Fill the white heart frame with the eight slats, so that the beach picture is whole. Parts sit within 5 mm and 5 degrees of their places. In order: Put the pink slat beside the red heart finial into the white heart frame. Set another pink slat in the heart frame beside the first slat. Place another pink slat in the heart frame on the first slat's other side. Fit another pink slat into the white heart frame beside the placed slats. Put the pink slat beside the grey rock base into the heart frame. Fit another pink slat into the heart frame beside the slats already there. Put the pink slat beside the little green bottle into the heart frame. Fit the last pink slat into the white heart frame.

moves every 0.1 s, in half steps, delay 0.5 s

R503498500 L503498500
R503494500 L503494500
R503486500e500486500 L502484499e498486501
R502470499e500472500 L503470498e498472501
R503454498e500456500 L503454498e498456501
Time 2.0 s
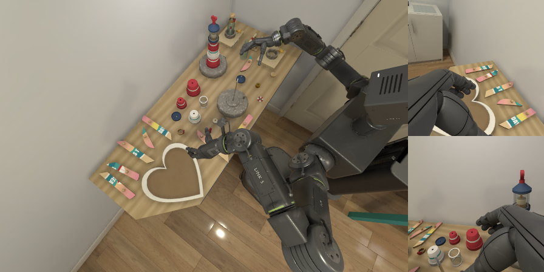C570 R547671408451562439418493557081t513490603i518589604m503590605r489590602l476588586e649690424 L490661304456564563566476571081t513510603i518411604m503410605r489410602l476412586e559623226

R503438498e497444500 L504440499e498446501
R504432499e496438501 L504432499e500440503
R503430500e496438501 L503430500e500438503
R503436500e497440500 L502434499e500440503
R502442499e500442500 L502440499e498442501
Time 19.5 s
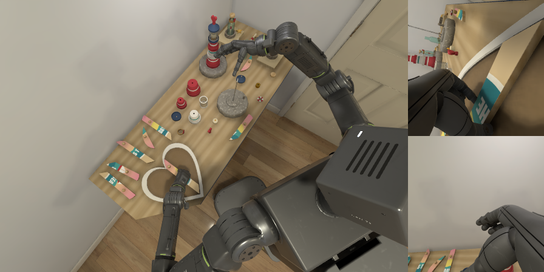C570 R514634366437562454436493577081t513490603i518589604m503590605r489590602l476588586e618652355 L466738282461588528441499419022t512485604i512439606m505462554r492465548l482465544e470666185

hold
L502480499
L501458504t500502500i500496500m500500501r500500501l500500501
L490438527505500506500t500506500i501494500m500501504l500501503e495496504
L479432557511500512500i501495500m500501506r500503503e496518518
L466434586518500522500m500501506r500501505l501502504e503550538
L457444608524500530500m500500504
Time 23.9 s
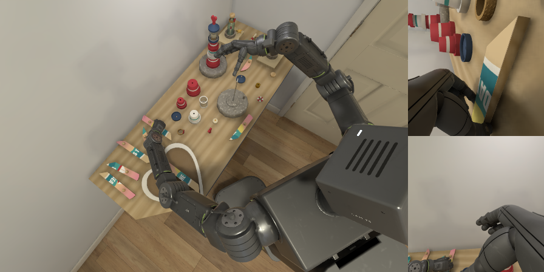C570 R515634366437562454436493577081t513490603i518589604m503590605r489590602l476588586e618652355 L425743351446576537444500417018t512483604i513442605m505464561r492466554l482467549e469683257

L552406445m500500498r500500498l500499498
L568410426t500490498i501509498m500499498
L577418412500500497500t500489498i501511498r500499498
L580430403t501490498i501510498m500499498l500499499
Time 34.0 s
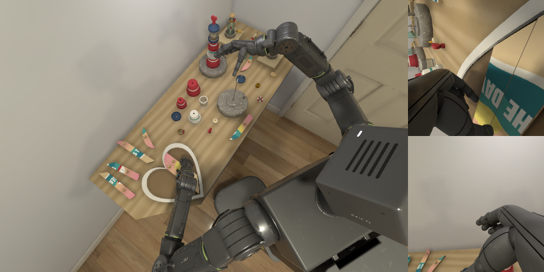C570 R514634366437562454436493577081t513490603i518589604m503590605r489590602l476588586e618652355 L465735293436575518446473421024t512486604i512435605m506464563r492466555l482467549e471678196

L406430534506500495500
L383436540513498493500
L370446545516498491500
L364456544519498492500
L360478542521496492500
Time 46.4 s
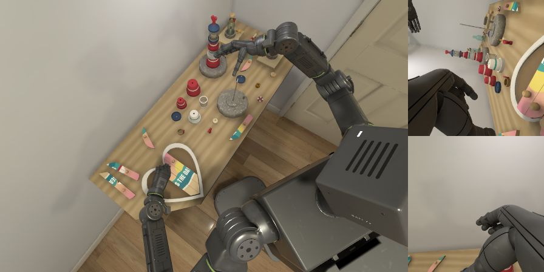C570 R514634366437562454436493577081t513490603i518589604m503590605r489590602l476588586e618652355 L448706283461574554445528422032t513491604i512430605m505464562r492466556l482467550e479663175

B476532481
B470541475
B468544474
B471541476
B477531481
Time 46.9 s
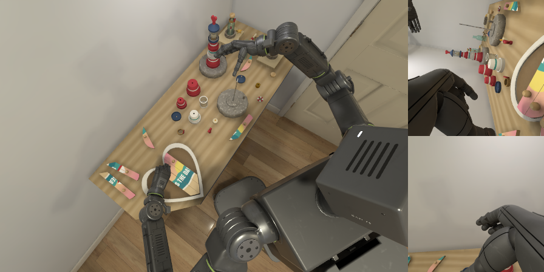C570 R515634366437562454436493577081t513490603i518589604m503590605r489590602l476588586e618652354 L448706283461574554445528422032t513491604i512430605m505464562r492466556l482467550e479663175

B487518489
B494509494
B493514491
B485527483
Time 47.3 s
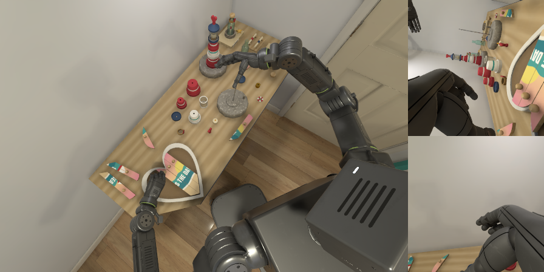C570 R514633351434563458441492581081t513490603i518589604m503590605r489590602l476588586e617652334 L443705273464574557440529425032t513491604i512430605m505464562r492466556l482467550e467663164

B478541476
B475547473
B476546474
B480536479
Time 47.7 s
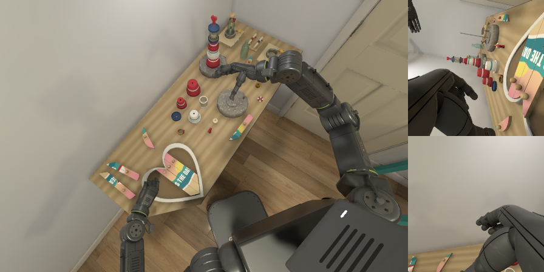C570 R513634344432562461445493583081t513490603i518589604m503590605r489590602l476588586e615652321 L439706268467574558437528428032t513491604i512430605m505464562r492466556l482467550e456662158

B488522487
B495510493
B495513491
B491526484
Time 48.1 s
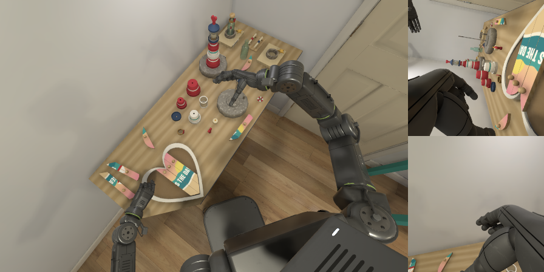C570 R511634334430562465450492586081t513490603i518589604m503590605r489590602l476588586e611652307 L432705263470574560433528432032t513491604i512430605m505464562r492466556l482467550e445663152

B486541476
B484548473
B483547473
B486539478
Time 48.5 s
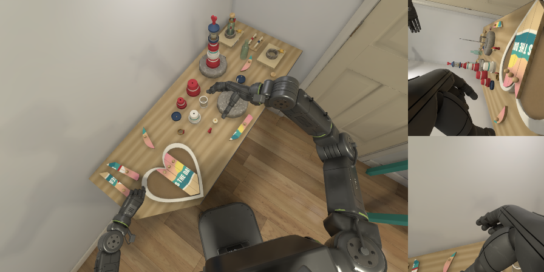C570 R507634327429563468454492588081t513490603i518589604m503590605r489590602l476588586e607652295 L425706259473574561430529435032t513491604i512430605m505464562r492466556l482467550e433662148

B491526485
B496512493
B498511493
B496522487
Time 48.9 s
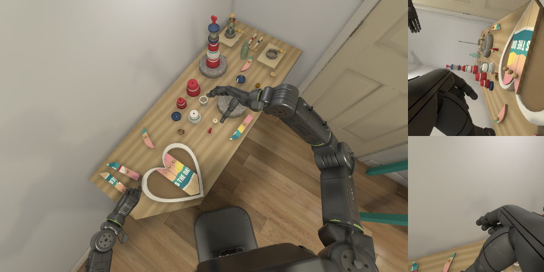C570 R502634319427563473460492591081t513490603i518589604m503590605r489590602l476588586e598652279 L416706257477574563426529440032t513491604i512430605m505464562r492466556l482467550e414663145

B493538479
B491547475
B491549474
B492543477
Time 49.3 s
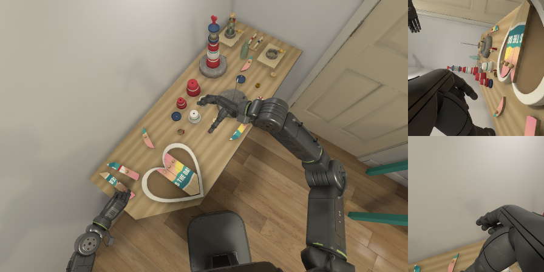C570 R498634315426563476463493593081t513490603i518589604m503590605r489590602l476588586e594652272 L410706256480574564423529443032t513491604i512430605m505464562r492466556l482467550e406662145

B494531483
B497516491
B499509494
B499517491
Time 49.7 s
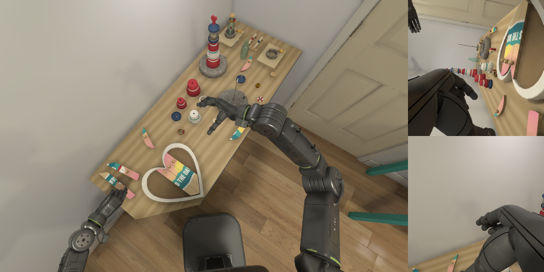C570 R495634312424562479468493594081t513490603i518589604m503590605r489590602l476588586e586652265 L403705258483574565420528446032t513491604i512430605m505464562r492466556l482467550e393663146

B498532484
B497544478
B497550475
B497550475
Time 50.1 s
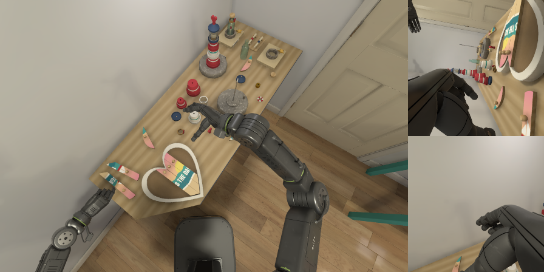C570 R486634308424563483473493596081t513490603i518589604m503590605r489590602l476588586e578652256 L392706259487574566418529451032t513491604i512430605m505464562r492466556l482467550e378662148

B498543478
B498530484
B499515492
hold
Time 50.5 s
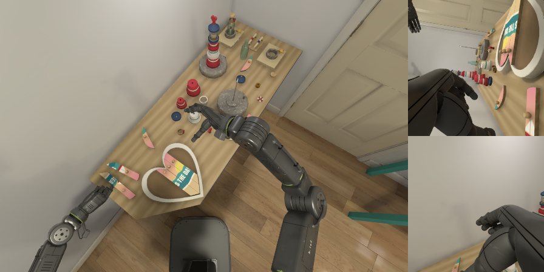C570 R484634307423562486477493597081t513490603i518589604m503590605r489590602l476588586e570652251 L387705261489574566416528454032t513491604i512430605m505464562r492466556l482467550e367663151

hold
L503498498
hold
hold
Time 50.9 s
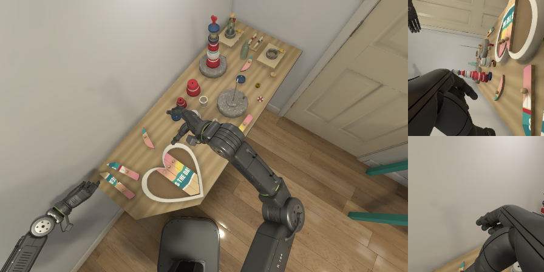C570 R471634305423563491483493598081t513490603i518589604m503590605r489590602l476588586e557652244 L373706266493574567413529459032t513491604i512430605m505464562r492466556l482467550e347662157

hold
hold
hold
L506512498498498494500
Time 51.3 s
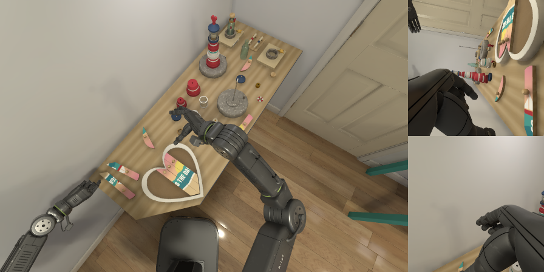C570 R474634305422562491483493598081t513490603i518589604m503590605r489590602l476588586e557652244 L374705266493574567413528460032t513491604i512430605m505464562r492466556l482467550e347662158

L506526498495496486500
L508540501484494472500
L514544505472492461500
L521546509459490453500
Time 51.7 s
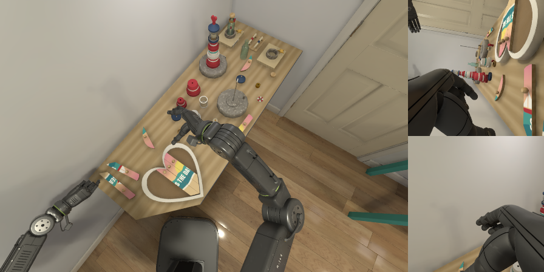C570 R472634305422563491483493598081t513490603i518589604m503590605r489590602l476588586e557652244 L373706266493574567413528460032t513491604i512430605m505464562r492466556l482467550e347663158

L524546512450486452500e464478570
L525544514442486453500e457464583
L522544514435486458500
L519542513431488463500
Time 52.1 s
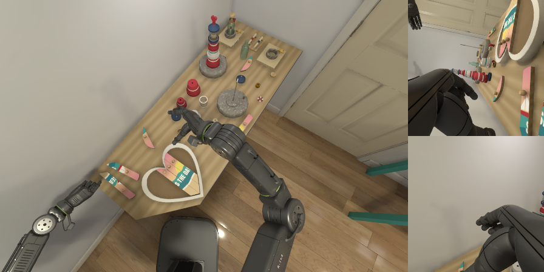C570 R473634305422562491483493598081t513490603i518589604m503590605r489590602l476588586e557652244 L374709266497576565416532457032t513491604i512430605m505464562r492466556l482467550e348665158

L515540514429488467500
L511538512429490470500
L507536510428490473500
L505536506431492473500
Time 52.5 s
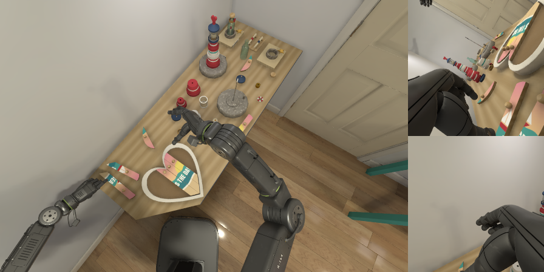C570 R473634305422562491483493598081t513490603i518589604m503590605r489590602l476588586e557652244 L378717268515588545428541444032t513491604i512430605m505464562r492466556l482467550e344664167

L506534505435494475500
L508536504444498481500
L508532504456500487500
L507524503471502494500
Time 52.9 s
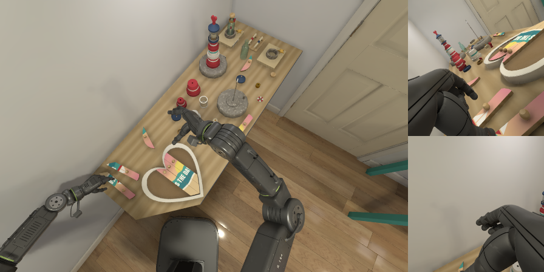C570 R472634305422562491483493598081t513490603i518589604m503590605r489590602l476588586e557652244 L382724269531594511439529426032t513491604i512430605m505464562r492466556l482467550e339659183

L504512499
hold
hold
hold
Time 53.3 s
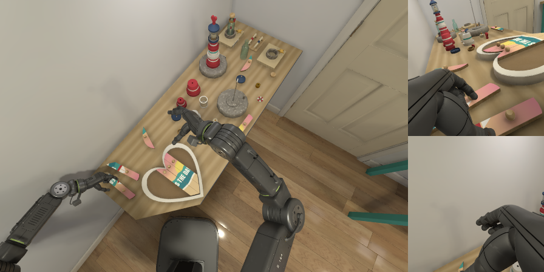C570 R472634305422562491483493598081t513490603i518589604m503590605r489590602l476588586e557652244 L383730269544587480445509417032t513491604i512430605m505464562r492466556l482467550e341664193

hold
L503514498
L505528496t500496500i500503500
L506540495501500502500t500494500i500505500
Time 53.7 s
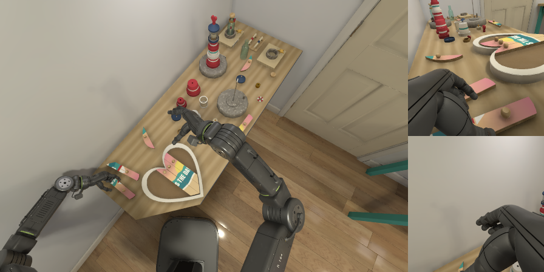C570 R473634305422562491483493598081t513490603i518589604m503590605r489590602l476588586e557652244 L383733269547583469444500417032t513491604i512430605m505464562r492466556l482467550e344668197

L506544495t500494500
L506542495t500495500i500505500
L506536495t500496500i500505500
L505524496t500497500i500505500
L505512496t500496500i500506500
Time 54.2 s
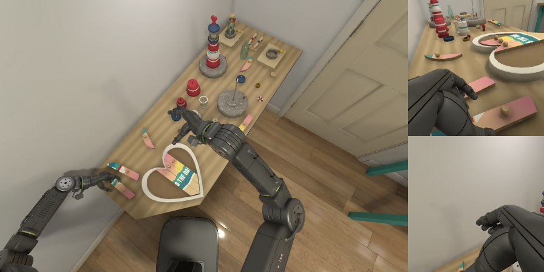C570 R473634305422562491483493598081t513490603i518589604m503590605r489590602l476588586e557652244 L384735269546583469444500417031t513491604i512430605m505464562r492466556l482467550e345669198

Lt500496500i500506500
Lt500499500i500502500
Lt500492499i501510498m500500499r500500499l500500499
Lt501483496i502518495m500500497r500500497l500500498
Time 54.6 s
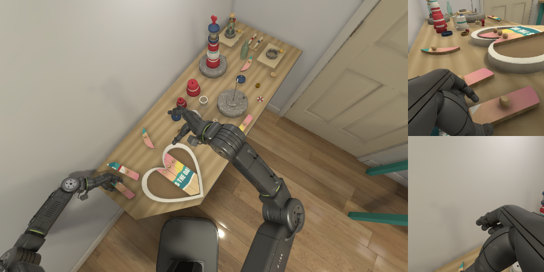C570 R473634305422562491483493598081t513490603i518589604m503590605r489590602l476588586e557652244 L384742269546583469444500417022t513484604i512436605m505464562r492466556l482467550e347673198

Lt501478494i503522493
Lm500500497l501500498
L500498497t501477493i503522493m500500497r500500498l501500498
L500480497r500500498
L501460494502496499500m500500497r500500498l500500498
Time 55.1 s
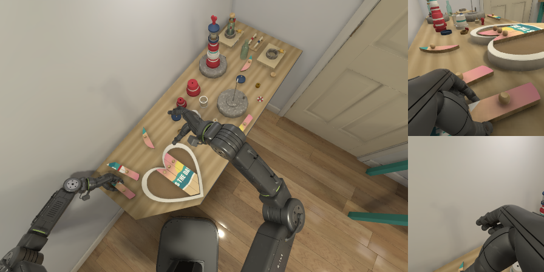C570 R473634305422562491483493598081t513490603i518589604m503590605r489590602l476588586e557652244 L385743269546583469444500417018t513482605i513440606m505464562r492466555l482467549e348674198

L498434484502482499500t501481495i503519494r500500498l500500498e461438469
L498420470502468499500t501488497i503513497m500500498r500500498e445404451
L495422459500454500500t500489497i502512497m500500498r500500498l500500498
L493434456502446499500t501486497i503514497r500500498l500499498
L489446461502446499500t501483496i502517495m500499498r500499498
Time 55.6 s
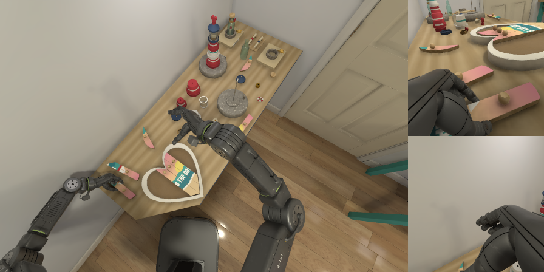C570 R473634305422562491483493598081t513490603i518589604m503590605r489590602l476588586e557652244 L385743269546583469444500417016t513481604i512441605m505464557r492466552l483467547e348674198

L488460467500450500500t502480495i502519494
L488468474499458498500t502478494i502521493l500499500
L487474475497462500500t502477493i503522492r500499499e496468456
L484476475499464498500l500499500e504498433
